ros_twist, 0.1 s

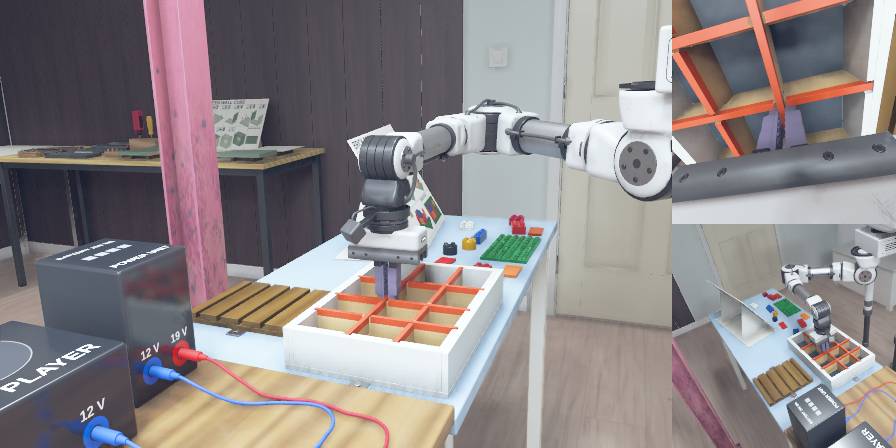R 560 223 49, 0 0 -100, 97 24 0, 5. Base. Camera 51 938 385, 63 -74 -23, -77 -64 -4

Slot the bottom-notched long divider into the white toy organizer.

twist: {linear: {x: 0.000, y: 0.000, z: 0.010}, angular: {x: 0.00, y: 0.00, z: 0.00}}
gripper: {position: 0.017}
cmd_vel: {linear: {x: 0.000, y: 0.000}, angular: {z: 0.00}}
